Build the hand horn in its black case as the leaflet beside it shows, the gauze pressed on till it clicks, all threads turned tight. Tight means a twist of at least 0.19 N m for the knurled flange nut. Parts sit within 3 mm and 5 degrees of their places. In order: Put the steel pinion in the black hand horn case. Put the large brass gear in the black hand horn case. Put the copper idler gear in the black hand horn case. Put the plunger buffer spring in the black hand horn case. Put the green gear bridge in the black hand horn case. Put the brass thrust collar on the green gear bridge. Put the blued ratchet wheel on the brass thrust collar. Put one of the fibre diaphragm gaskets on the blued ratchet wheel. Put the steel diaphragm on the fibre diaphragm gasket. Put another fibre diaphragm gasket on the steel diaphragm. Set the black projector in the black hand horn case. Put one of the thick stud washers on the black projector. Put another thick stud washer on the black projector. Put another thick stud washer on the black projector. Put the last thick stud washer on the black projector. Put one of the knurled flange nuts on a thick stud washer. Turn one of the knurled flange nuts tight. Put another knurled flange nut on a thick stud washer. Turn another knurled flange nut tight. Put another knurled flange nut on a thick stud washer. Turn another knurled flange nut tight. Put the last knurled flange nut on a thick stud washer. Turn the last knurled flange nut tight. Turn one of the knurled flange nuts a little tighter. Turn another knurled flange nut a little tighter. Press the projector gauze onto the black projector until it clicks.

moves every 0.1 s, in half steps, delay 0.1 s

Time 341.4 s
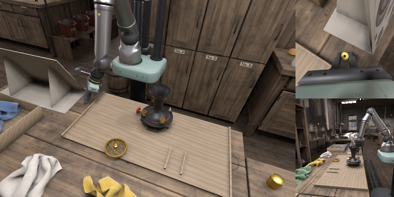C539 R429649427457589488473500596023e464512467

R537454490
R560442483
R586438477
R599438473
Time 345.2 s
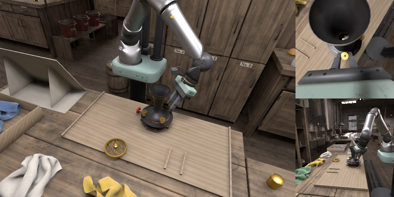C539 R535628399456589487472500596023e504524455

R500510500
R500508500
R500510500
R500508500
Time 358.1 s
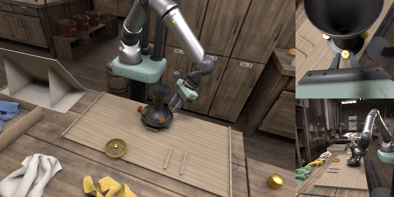C539 R538631399456589487471500596029e506527453

hold
hold
hold
hold
R493502497500476500500
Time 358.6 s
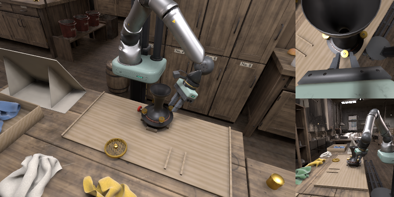C539 R537631400456589487471500596029e506526453

R489502494500450500500
R491502497500442500500
R498502498500446500486
R502500500500466500500
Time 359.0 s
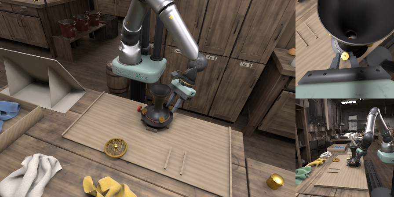C539 R536632399465589471436500577024e501521457

hold
hold
hold
hold
R500498500500530500500
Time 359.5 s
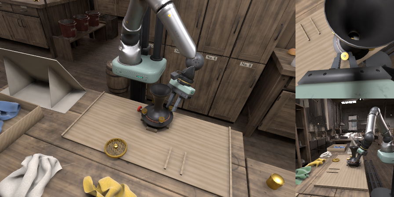C539 R536632399466589470433500574024e501521458

R500498502500560500500
R498498502500570500500
R499498504498570498500
R499500504498570500500
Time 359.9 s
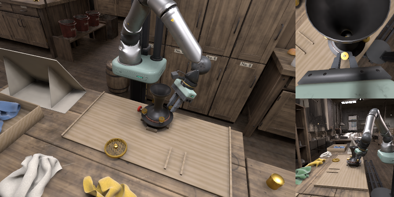C539 R536632399456589489475500597023e505526453

R499500504500570500500
R499500504500570500500
R499500506500570500500
R499500506500572500500
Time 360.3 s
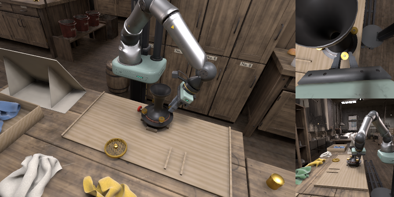C539 R536632400456589512527500596024e507533448

R501500506500566500500
R501500504500540500500
hold
hold
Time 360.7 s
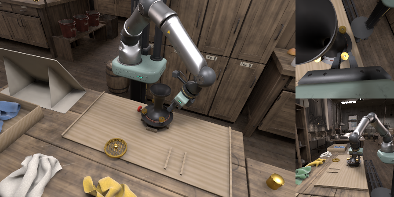C539 R536632400462589525555500584023e507535446

hold
hold
R501500504500528500500
R501500504500552500500
R501500504502538500500
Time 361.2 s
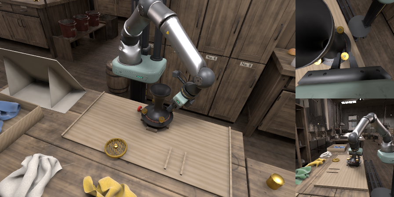C539 R536632400466589530566500575024e507536446

hold
R500500502500502500500
hold
hold
R500500502500500500510
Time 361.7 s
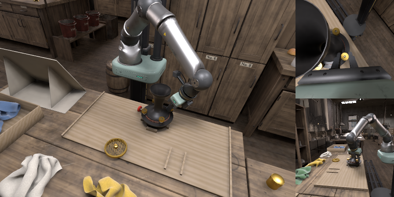C539 R536632400469589534574500567024e506537444

R500500502500500500509
hold
hold
R502496498
R503488495
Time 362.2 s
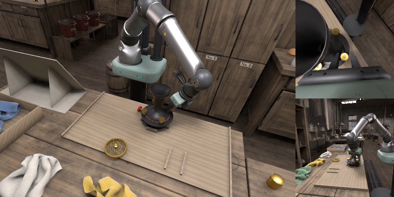C539 R536632401469589534574500567033e506537445

R504480487
R502470475
R491470457
R474478435
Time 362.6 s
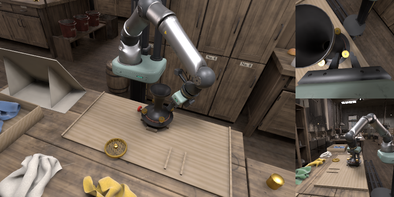C539 R536626396469589534574500567033e506538443

R459494427
R454508434
R461520455500500500503
R471530480
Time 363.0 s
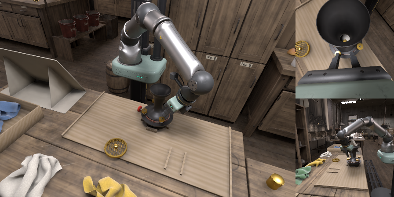C539 R528626382469589534574500567034e504547437

R482530499498500500500
R489524506
R495514505
hold
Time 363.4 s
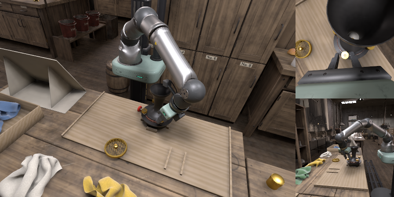C539 R524631381469589534574500567036e502547437

hold
hold
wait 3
R500500500500500500480
hold
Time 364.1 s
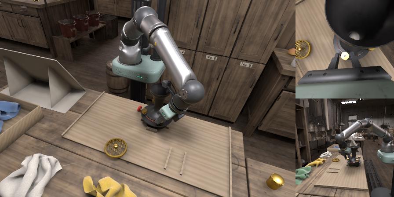C539 R524632381469589534574500567036e502547437

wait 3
R500500500500500500492
hold
hold
R502500500500530500500
R502500502500558500500
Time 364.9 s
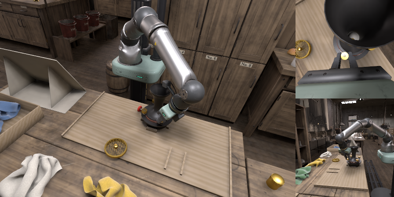C539 R524632381473589536580500560023e502548436

R504500501500568500500
R504500501500570500500
R504500501500570500500e465496495
R504500501500570500500
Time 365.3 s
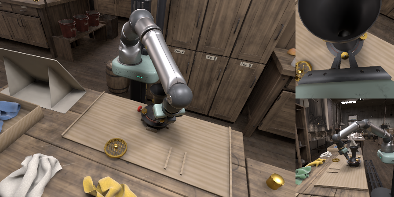C539 R524632382491589545598500519023e498549434

R506500501500572500500
R506500501500570500500
R506500501500570500500
R506500499500564500500
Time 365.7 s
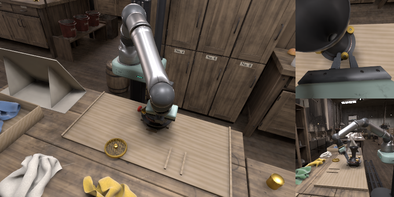C539 R525632382515589543594500466024e491545435

R506500499500540500500
hold
hold
hold
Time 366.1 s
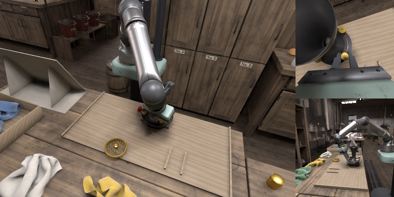C539 R525632382525589538583501445023e488541438

hold
R506500499498528500500
R506500497498550500500
R504500497500536498500
hold
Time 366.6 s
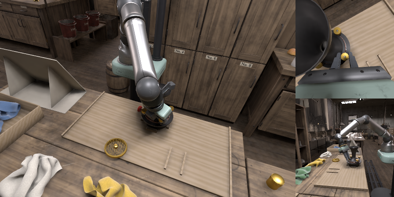C539 R526632382533589531568500427023e486537440

R502500498500502500500
hold
hold
R500500500500500500500
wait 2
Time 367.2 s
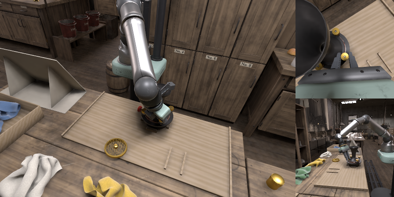C539 R526632382534589531567501425023e485537440

hold
R500500500500498500510
hold
hold
hold
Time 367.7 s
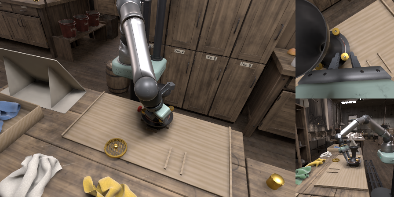C539 R526632382534589531567501426033e485537440

R500498498
R497490494498500500500
R491480495
R477470497
R460468506
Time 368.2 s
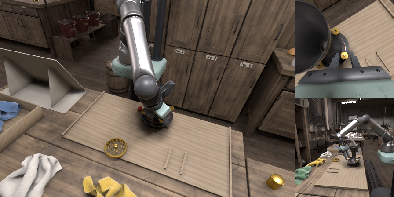C539 R525630381534589531567500426033e485536441

R439476523
R429488537
R432504543
R449518540500500500503
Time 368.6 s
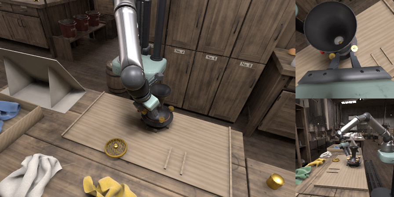C539 R511625387534589530567500426033e477528448

R474528530
R495530521
R506524511
R505516505
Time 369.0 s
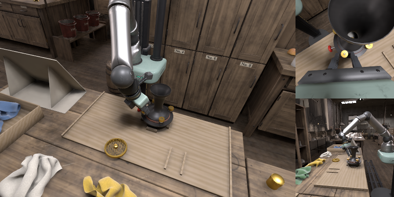C539 R506630392534589530567500426036e476526449

hold
hold
hold
hold
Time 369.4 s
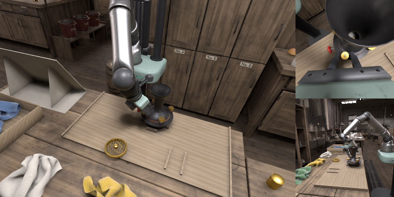C539 R507632393534589530567500426036e476527448

hold
R502500500
R502500500500500500480
hold
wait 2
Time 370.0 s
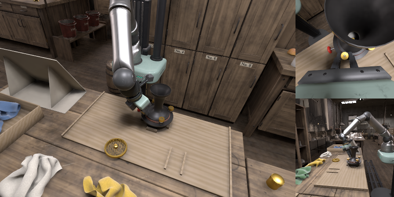C539 R507632393534589530567500426023e476527448

hold
R500500500500500500491
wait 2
R500500500500530500500
R502500498500560500500
R501500496500570500500
R501500496500570500500
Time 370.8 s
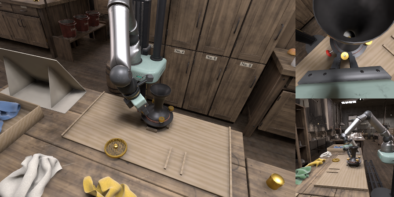C539 R507632393542589517537500407024e475522453

R501500496500570500500
R501500494502570500500
R501500494502570500500
R501498494500570500500
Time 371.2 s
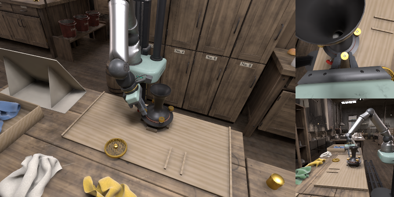C539 R507632392546589497492500400023e475518458

R499498492500572500500
R497498494500566500500
R497498496500540500500
R500498498500514500500
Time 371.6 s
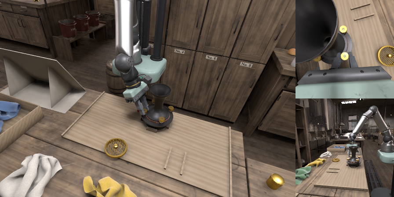C539 R507632392538589475445500416023e479512466

hold
hold
hold
R499498496500528500500
R499498496500550500500
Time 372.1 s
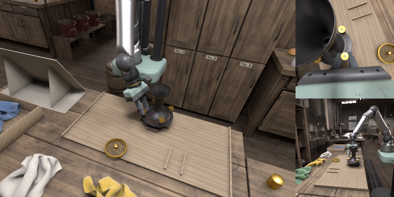C539 R507632392537589474442501419023e479512466

R499498496498538500500
hold
hold
hold
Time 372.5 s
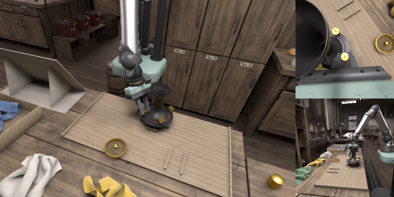C539 R507632391531589466426500433024e482510469

hold
R498498500500502500510
R498498500500502500509
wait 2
R500496502
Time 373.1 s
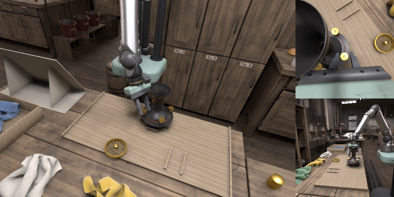C539 R507632391530589466425500434033e482510469

R497488505
R496478515500494500500
R498470527502488502500
R506470540502474502500
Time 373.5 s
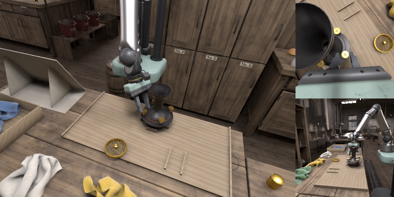C539 R506628394531589467427500431033e482509472

R523480557502456502500
R534494566500446502503
R542504563500446498500
R537518545500458498500
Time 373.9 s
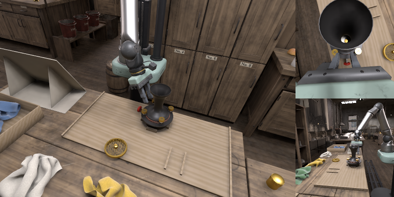C539 R512625406539590479454499411036e482505479

R530530522500474498500
R524532509502488498500
R514526500
R508516499500500500500
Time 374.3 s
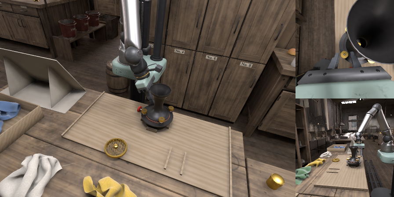C539 R518631411544589487470500405036e481508473

hold
hold
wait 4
R500500500500500500480
hold
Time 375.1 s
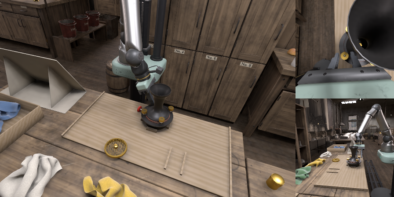C539 R519632411543589486470500405036e481508473

hold
hold
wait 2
R500500498500530500500
R498500498500558500500
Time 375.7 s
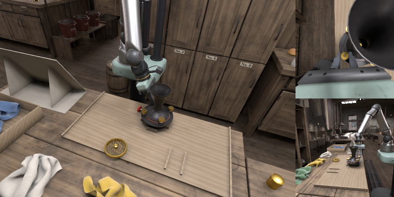C539 R519632411543589486470500405024e481508473

R495500497500568500500
R495500497500570500500
R493500497500570500500
R493500497500566500500
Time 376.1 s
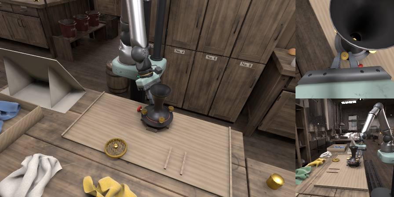C539 R518632410532589468429500430024e483505478

R493498497500542500500
hold
hold
hold
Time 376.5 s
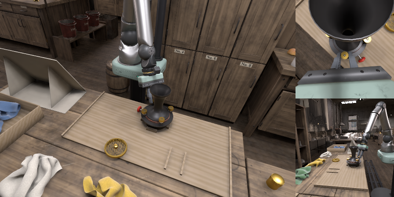C539 R518632410521589460411500455023e488504481

hold
R497500496500514500500
R497500496500528500500
R497500496500532502500e564502521
